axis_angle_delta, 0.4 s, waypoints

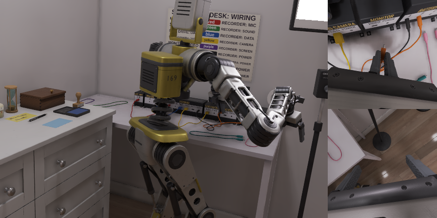R 384 -321 882, 46 8 -88, 17 -99 0, 110. L 484 211 830, 42 7 -91, 17 -98 0, 10. Base. Camera -848 -1244 1346, 53 81 -26, 85 -53 8

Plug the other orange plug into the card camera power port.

right position: 0.0 0.0 0.0
left position: -1.0 5.2 -1.6; rotation: 0.01 0.01 1.00 23.0; gripper: 0.0
